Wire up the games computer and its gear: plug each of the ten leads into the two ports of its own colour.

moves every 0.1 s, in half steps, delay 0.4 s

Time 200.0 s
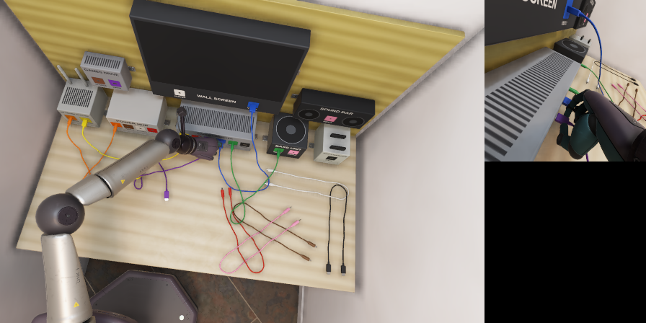C572 R494775355502596529600499494004t517533607i519559608m506546562r490543555l478542551e412693276

R499498504500504500500
R499498506500504500500
R499498506500504500500
R499498506500504500500
R499498506500504500500
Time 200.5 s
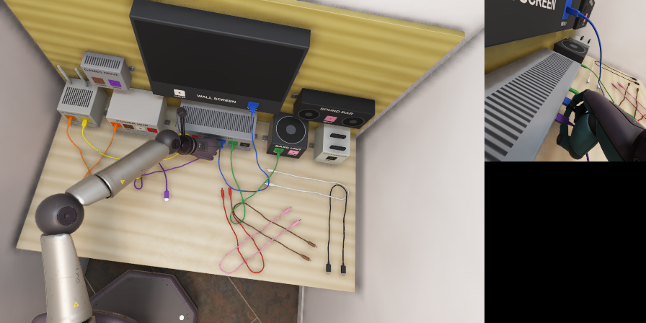C572 R494775356503595530600499494004t517533607i519559608m506546562r490543555l478542551e412693276

R500498508502504500500
R500498508502504500500
R498498511502504500500
R498498511500504500500
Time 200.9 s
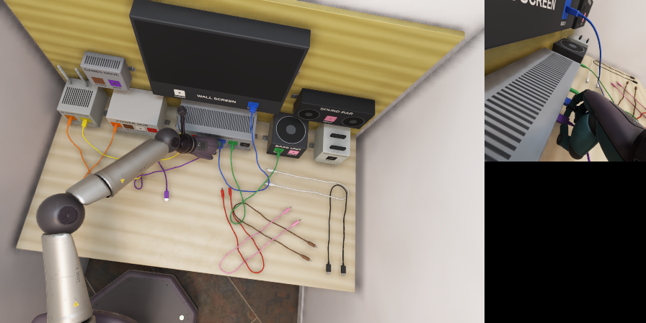C572 R494775356504595530600499491004t517533607i519559608m506546562r490543555l478542551e412695276

R498500511500504500500
hold
hold
hold
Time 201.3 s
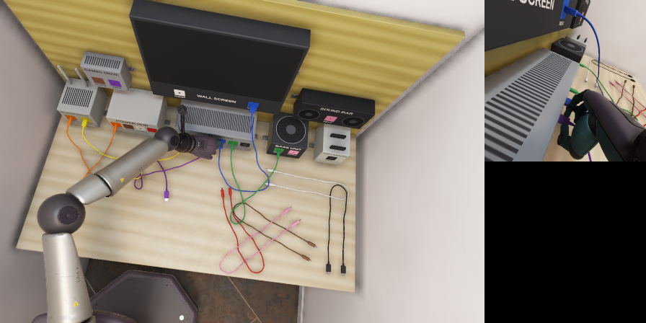C572 R494775357505595530599499489004t516533607i519559608m506546562r490543555l478542551e412696277

R499498506t504514493i502486491
R501498504t501505498i500495498
R501498504t500499500i500501500
R501498504t500496501i498503500
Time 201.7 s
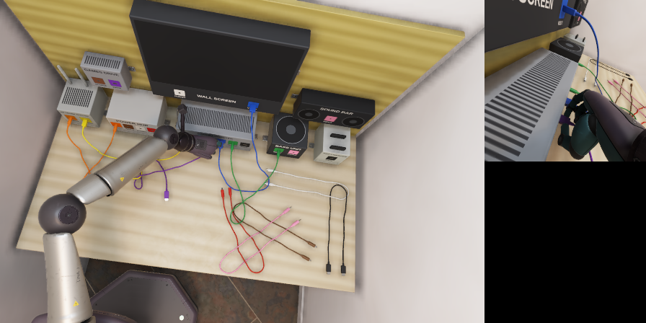C572 R494775357506595530599498486004t515533607i519559608m506546562r490543555l478542551e412698277

Rt500495501i499505500
R502498500t500496501i499504500
Rt500499499
R505500495t500501499i499503500
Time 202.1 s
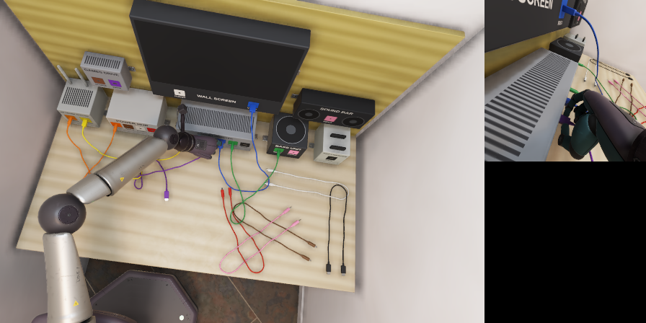C572 R494775357506595530599498486004t515533606i519560609m506546562r490543555l478542551e412697277

hold
R504498493i499503501
R503488485
R503476477i500503501
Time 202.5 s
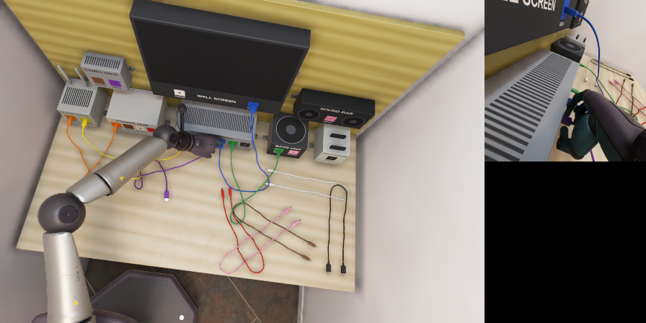C572 R494775358506595530599498487010t515528607i519563608m506546562r490543555l478542551e411697277

R500468463497500503500i500503501
R496466448492498502500t501500500m500499503r500498502l500499502
R489468425486496503500i500500499m500499506r500499503l500499503
R482470404480494503500t502500500i500499499r500498507l501498506
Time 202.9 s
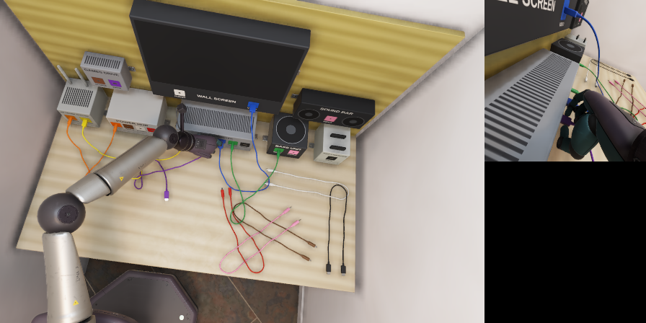C572 R494775357506595530599498487010t515529606i518563608m506546562r490543555l478542551e411697277

R468472388474492504500m500500506l500499504e456434461
R452478382470490503500m500500505l500500503
R434486386466490504500m500499505r500500502l500500502
R417494392464490502500r500500502
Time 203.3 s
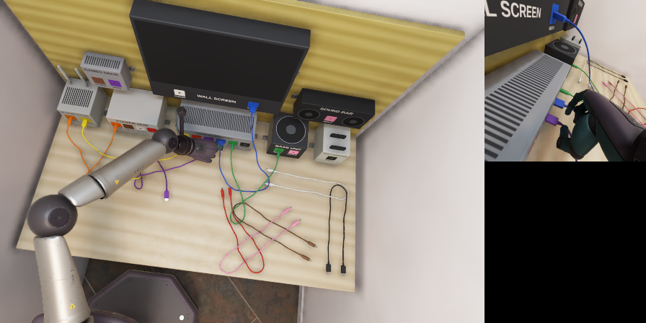C572 R493770350505596527599499488011t516529606i518566609m506545565r490541557l478541552e409689274

R404504403462490503500m500499502r500500502
R393512412462488503500r500500502l501500501
R394524422459488501500
R400534431457488502500r500500501
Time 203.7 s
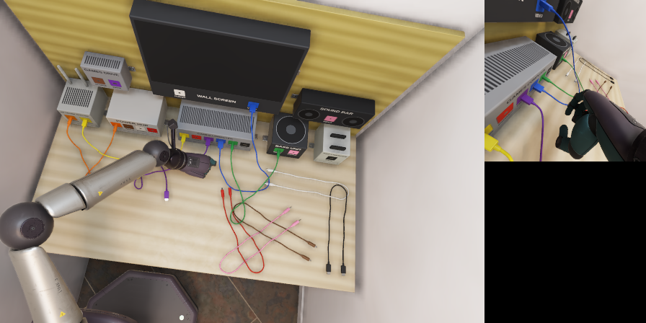C572 R487766332502599513600499493010t517529606i518565608m506544572r490540563l478540557e401679267

R420546447457488500500l500499501
R444552462461488501500
R471550480469490499500
R488540491477494499500
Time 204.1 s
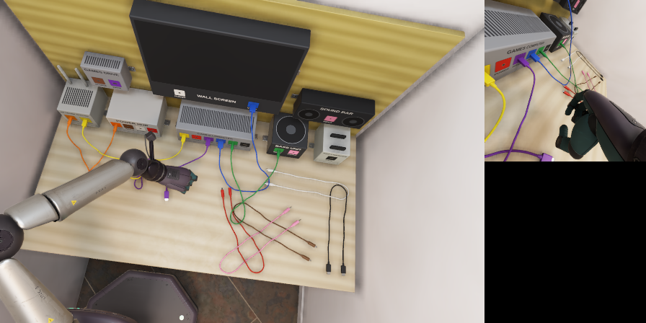C572 R470768316500600492600499499009t517529606i518565608m506543574r490540565l479540559e390674260

R497526497
hold
hold
hold
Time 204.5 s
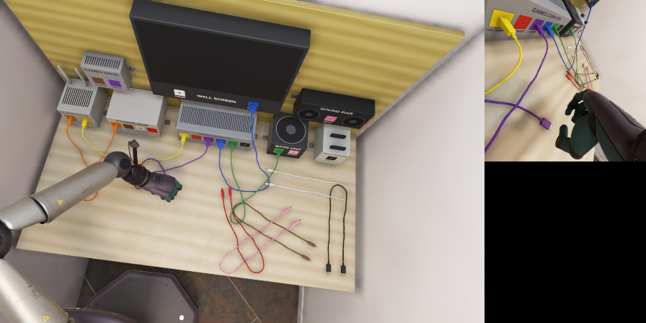C572 R459775308502596471600500506009t517529606i518565608m506543574r490540566l478539559e384679259

hold
hold
hold
hold
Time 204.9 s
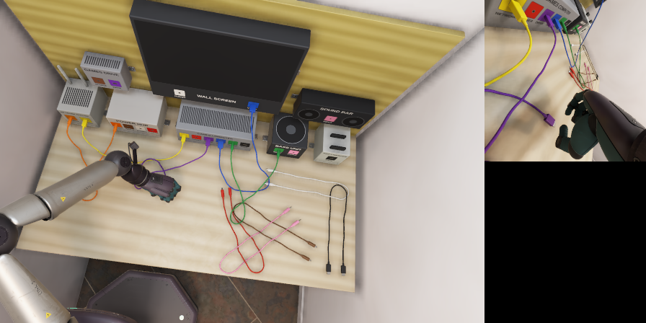C572 R459779308503594466600500507009t517529606i518565608m506543574r490540566l478539559e384682261

R500498500502494501500
R500498500504486501500
R500496500506476501500
R500496500509466502500
R498494500511458502500
R499494502511452504500
R499494502512450506500
R499492502512450506500
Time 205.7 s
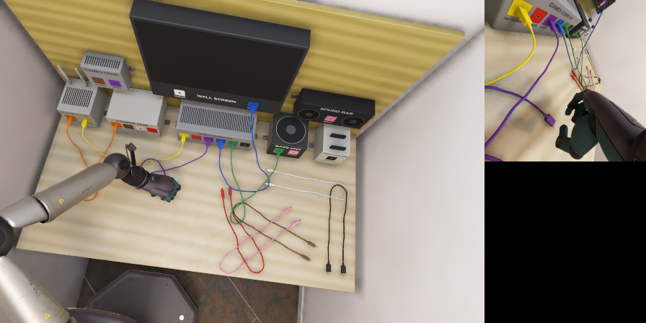C572 R459779308505595468599500515009t517529606i518565608m506543574r490540566l478539559e383681260

R500492502512450507500
R500492502512450507500
R500494502512450507500
R500494502512450507500
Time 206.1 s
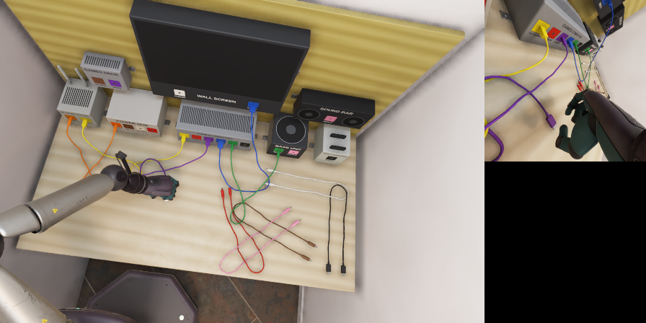C572 R459778309510596475592501540009t517529606i518565608m506543574r490540566l478539559e383674256

R500494502511450510500
R500494502511448510500
R502492501509448510500
R502492501509450510500
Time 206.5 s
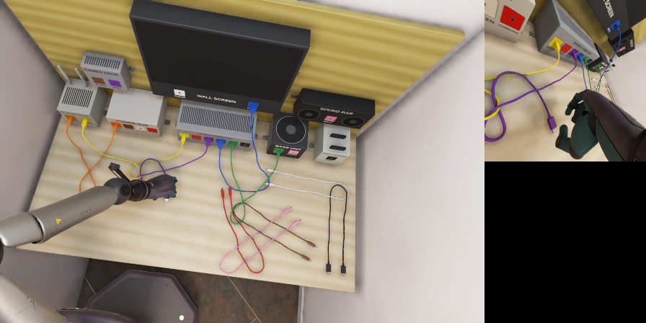C572 R459777310512598485577501564009t517529606i518565608m506543574r490540566l478539559e388666252

R502492501507450513500
R501492504507450513500
R501492504505450513500
R501492504505450513500
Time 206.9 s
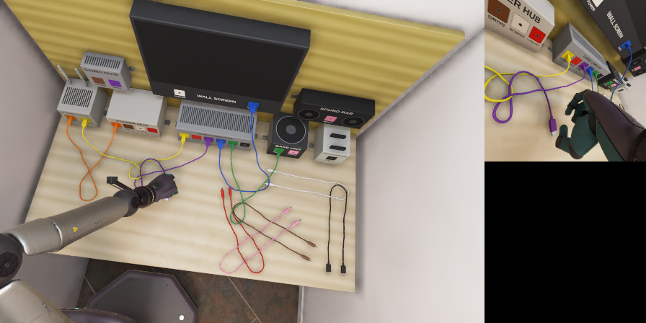C572 R459777311510599492556501583009t517529606i518565608m506543574r490540566l478539559e402657250

R503492503503452514500
R503492505503454514500
R503494505503458514500
R503494505503460512500
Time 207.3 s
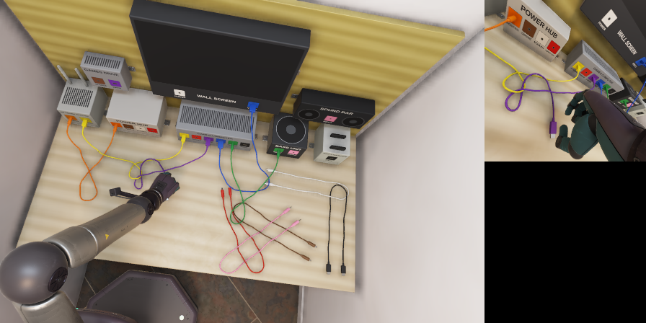C572 R458776312505600497531501595009t517529606i518565608m506543574r490540566l478539559e425650245

R503494505501462512500
R503492505501458512500
R504490507501454514500
R504486507501452514500
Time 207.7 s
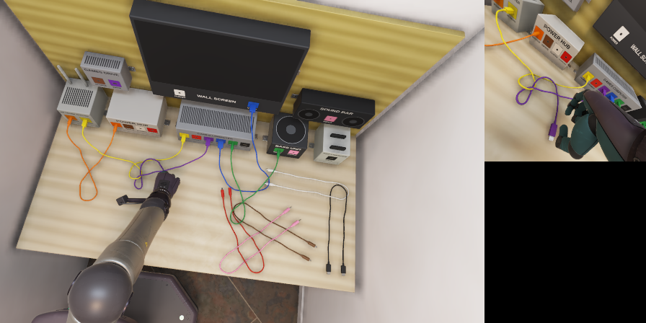C572 R458775313499600499506501600009t517529606i518565608m506543574r490540566l478539559e453650237

R504486509499450515500
R502486508497450515500
R500490508497448513500
R499492506495448514500
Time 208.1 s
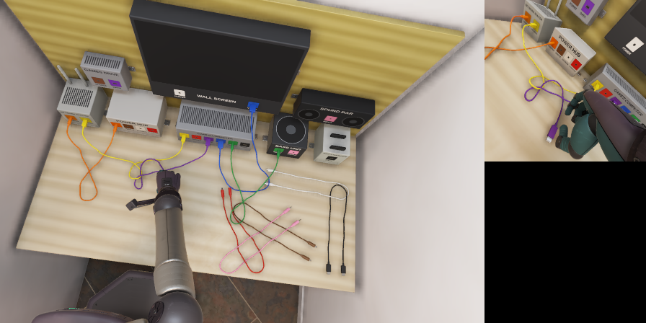C572 R458775314493600497482501598009t517529606i518565608m506543574r490540566l478539559e484664224

R497494507494448512500
R497494507493450512500
R497494507492450510500
R497494507492450510500
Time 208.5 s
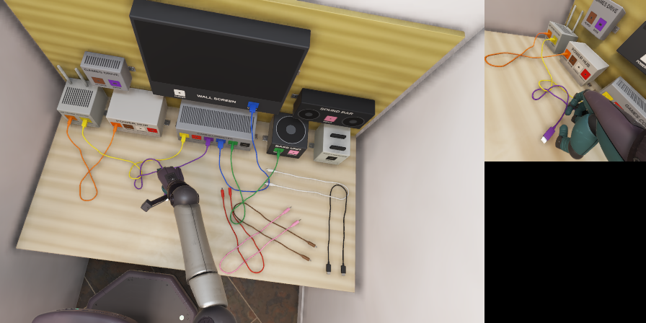C572 R459773315487599493456501590009t517529606i518565608m506543574r490540566l478539559e502688216

R497494507490448509500
R496494509490448509500
R496496509490448509500
R496494509489450507500
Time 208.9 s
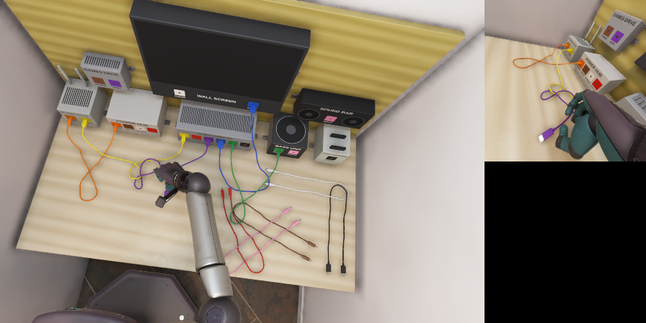C572 R459772316484598485433500574009t517529606i518565608m506543574r490540566l478539559e505702220

R496494507489450507500
R496494507487450505500
R496496507486448503500
R496502507486448503500e438524586
